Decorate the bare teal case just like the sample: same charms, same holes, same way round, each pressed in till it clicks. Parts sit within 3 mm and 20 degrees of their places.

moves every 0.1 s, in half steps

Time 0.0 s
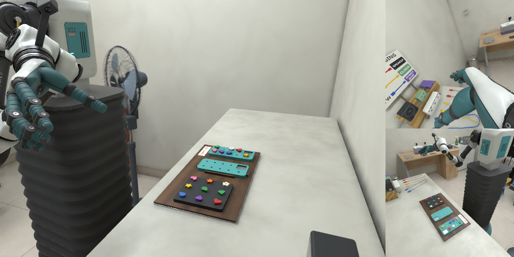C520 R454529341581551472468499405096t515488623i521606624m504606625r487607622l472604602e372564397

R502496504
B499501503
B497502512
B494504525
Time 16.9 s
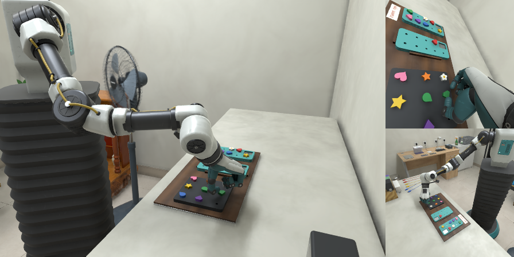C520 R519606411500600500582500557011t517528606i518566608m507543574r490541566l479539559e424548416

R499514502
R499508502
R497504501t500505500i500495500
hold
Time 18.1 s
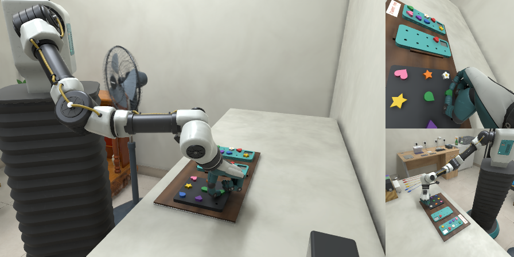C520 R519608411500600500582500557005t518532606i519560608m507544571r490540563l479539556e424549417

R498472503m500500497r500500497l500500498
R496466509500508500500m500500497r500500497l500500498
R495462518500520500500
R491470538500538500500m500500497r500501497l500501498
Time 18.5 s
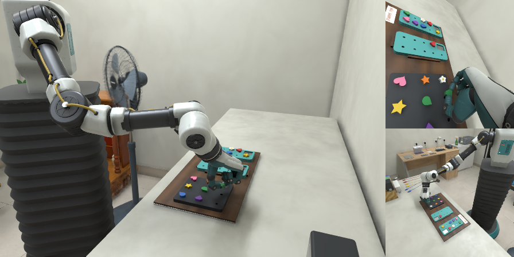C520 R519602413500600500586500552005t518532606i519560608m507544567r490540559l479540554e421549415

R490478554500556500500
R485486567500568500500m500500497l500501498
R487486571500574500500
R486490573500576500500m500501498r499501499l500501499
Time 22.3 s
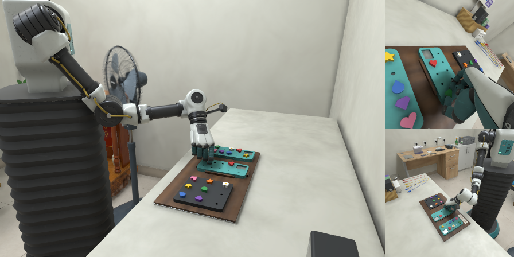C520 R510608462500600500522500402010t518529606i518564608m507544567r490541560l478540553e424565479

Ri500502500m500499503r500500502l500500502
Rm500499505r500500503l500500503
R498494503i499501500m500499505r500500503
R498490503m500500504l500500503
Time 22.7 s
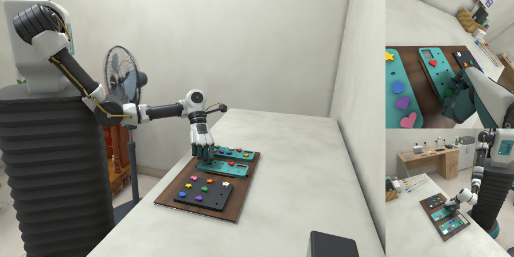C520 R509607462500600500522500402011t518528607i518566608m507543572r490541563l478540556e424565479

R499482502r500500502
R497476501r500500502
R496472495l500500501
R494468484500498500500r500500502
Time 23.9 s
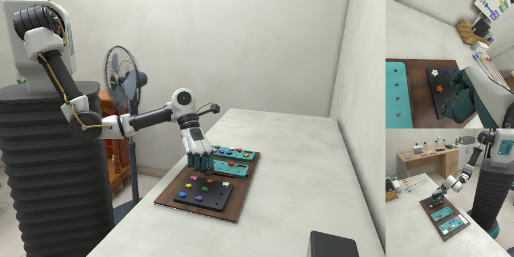C520 R505600425500600500542500409012t518528607i517566608m507543574r490540566l479539559e416569448

R484506397498482499500
R485510402500484500500
R487508420500486500500
R491506445500490500500
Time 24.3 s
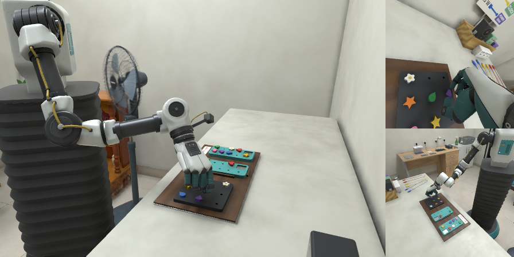C520 R502602407500600500552500415012t518528607i517566608m507543574r490540566l479539559e409564428

R493504471
R497506491
R498506499
hold
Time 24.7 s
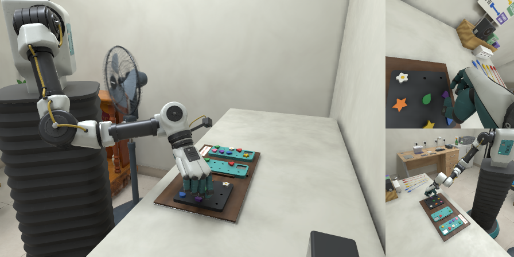C520 R502604404500600500553500415012t518528607i517566608m507543574r490540566l479539559e407563424

hold
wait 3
R501498503
hold
hold
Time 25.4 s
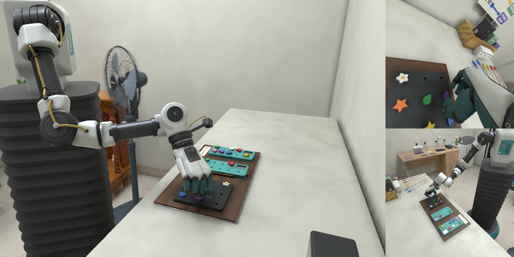C520 R502604404500600500553500415012t518528607i517566608m507543574r490540566l479539559e408563424

hold
R498506503498498499500
R496516502
R496520502500498500500
R499516502
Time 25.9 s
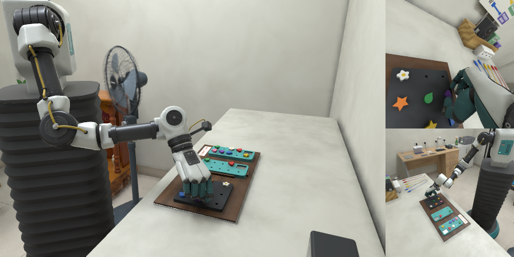C520 R502607404500600500554500416012t518528607i517566608m507543574r490540566l479539559e407564425

R499510502
R499504502t500505500i501495500
R499500502
Ri501495500
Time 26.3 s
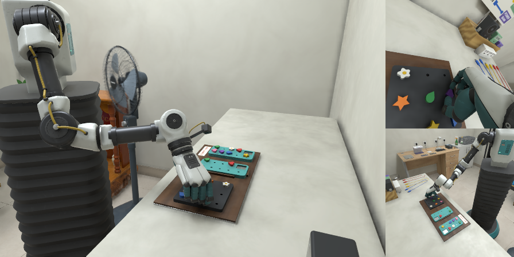C520 R502609404500600500554500416007t518531607i518562608m507543574r490540566l479539559e407564426

R499498502t500502500i500495500
Rt500499499i500498499
Rt500502498i500497498m500500497r500500497l500500498
R499498502i501497498l501500497
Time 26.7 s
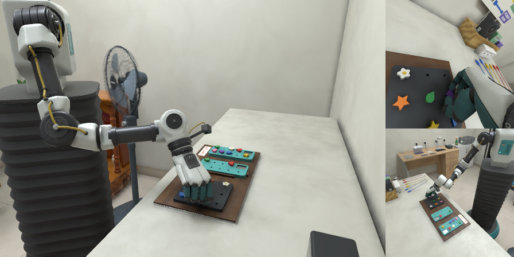C520 R502609404500600500554500416006t518531606i518560607m507543573r490540565l479539559e407564426

R499492502t501505498i501496499m500500497r500500497
R499486502m500500497r500500497l501501497
R499478502i500495498m500500497r500500497
R501474503500498500500m500500497l500500498
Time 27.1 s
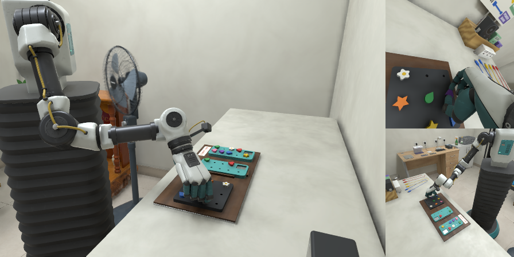C520 R502607404500600500554500416005t518532606i518561608m507544569r490540561l479540555e407564425

R502466511500490500500i501495498m500500497r500500497l500500498
R505462525500478500500
R510466548500458500500t500504498m500500497r500501497l500501498
R517476567500438500500
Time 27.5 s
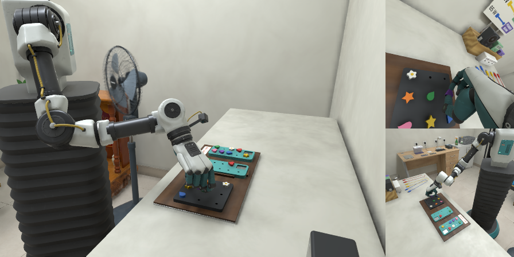C520 R503601409500600500566500425005t518532606i519561608m507544566r491540559l479540553e406563423

R521484582500424500500
R523488586500418500500m500501498r499501499l500501499
R524492589500416500500
R525494590501414498500
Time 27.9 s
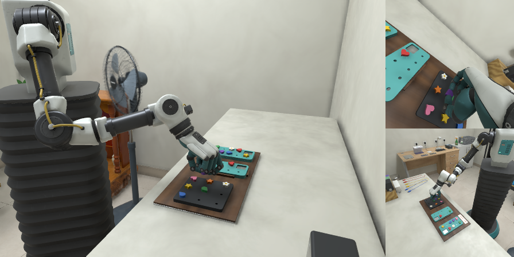C520 R507599425500600499596500471005t518532606i519561608m507544563r490541557l478541552e405564424

R524500592501416498500m500501499r500501499
R524504589501416498500
R523508586501418498500
R522508578502426501500
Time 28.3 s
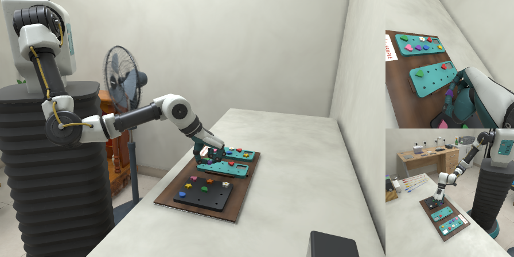C520 R511600441501600499598500522005t518532606i519561608m507545563r490542556l478542551e411564429

R515508559502446501500
R509506540500464500500
R502506518500482500500
R498506506
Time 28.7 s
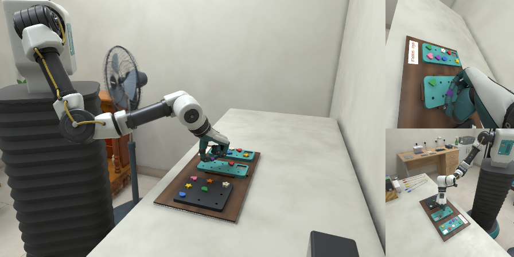C520 R515602452500600500584500555005t518532606i519561608m507545562r490542556l478542551e417564434

hold
hold
R499496502
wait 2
R499508502500506500500t499503499r500501500
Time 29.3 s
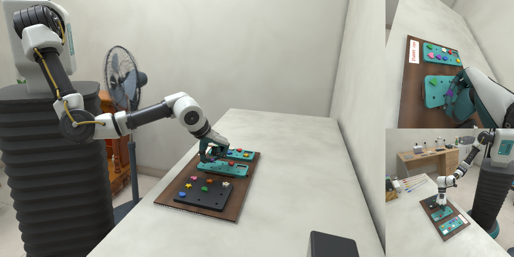C520 R514603452500600500584500555005t518532606i519561608m507545562r490542556l478542551e416564434

R499518502500508500500t499502499m500499501
R499520502500508500500i500496498m500499502r500500501l500500501
R500512500t500501499m500499503
R499508502r500499502l501499502
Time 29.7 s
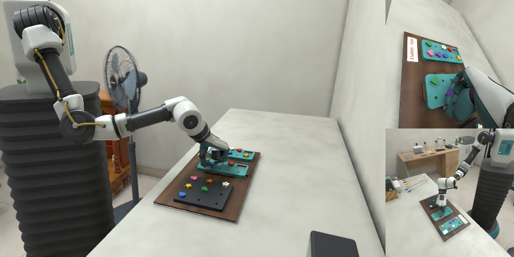C520 R515607452500600500586500551005t517532606i518561608m507544564r490542557l478542552e416565436

R497506501m500500502
Rm500500502r500500502
R499500502r500500501l500500501
Rt500501500r500500501
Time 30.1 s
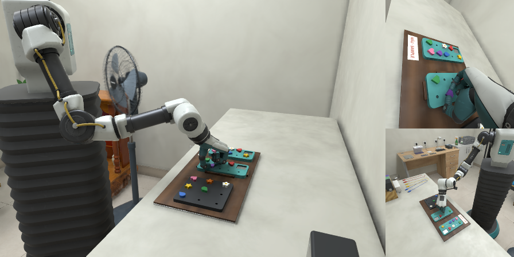C520 R515608451500600500586500551005t518532606i518561608m507544567r490542559l479541554e416565436

hold
Rm500500501
Rt500501499i500498499
Ri500500501m500500499
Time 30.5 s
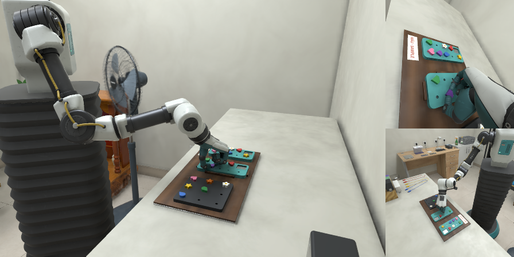C520 R515608451500600500586500551005t518532607i518560608m507544568r490542560l478541554e416565436

Rt500498500i500502500m500500499
Rt500496500i500504500
Rt500496500
Ri500503500m500500501
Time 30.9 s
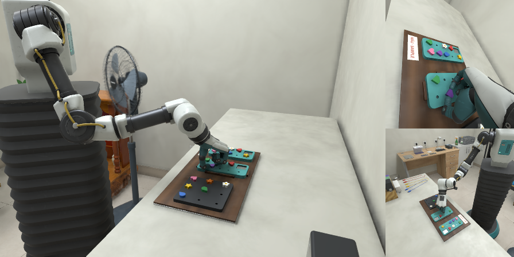C520 R515608451500600500586500551010t518529607i518564608m507544567r490542560l478541554e416565436

Rm500500504r500500502l500499502
Rm500500505l501498503
R497492501t500501500m500500505
R497488501m500500504r500500502l501499503
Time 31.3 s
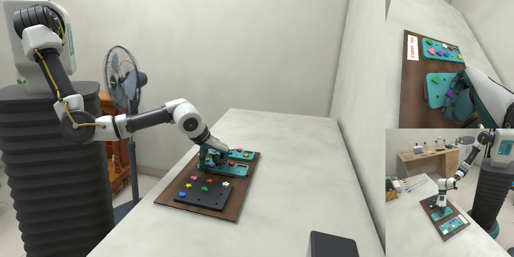C520 R515608452500600500586500551012t518528606i518565608m507544571r490542562l479539557e416565436

R499482502l500500502
R498478503r500500502
R495470497t499498500i499502500r500500502l500500501
R489468485500504500500l500500501
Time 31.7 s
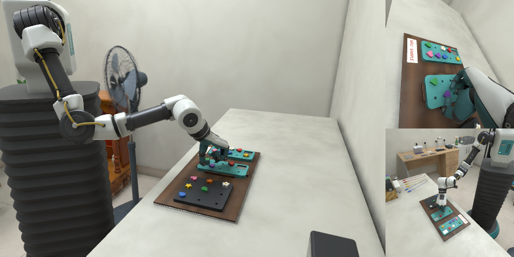C520 R514604451500600500586500551011t518528606i518566608m507544574r490542564l479539559e416565435

R476468464500510500500r500499501
R459476443500514500500r500499501
R447484422500518500500
R441492413500522500500r500499501
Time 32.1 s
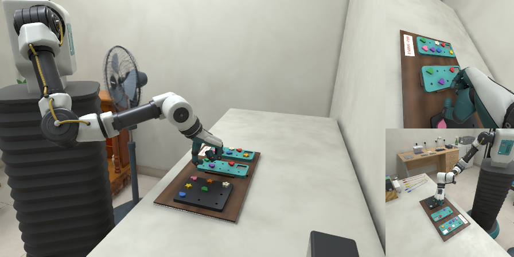C520 R508600440500600500590500543014t517527606i517567608m507544574r490541565l479539559e407560420

R443500414500524500500
R446510419500522500500
R454514432500518500500
R469512454500512500500
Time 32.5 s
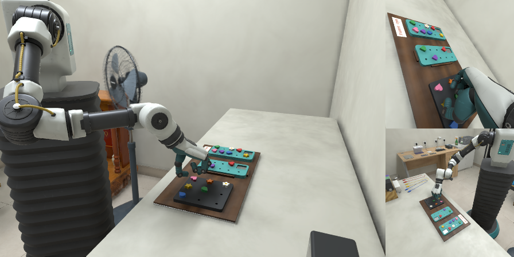C520 R497601423501600500596499528014t517527606i517567608m507544574r490540566l479539559e395547400

R483508476
R493508493
R497508501
R501504503
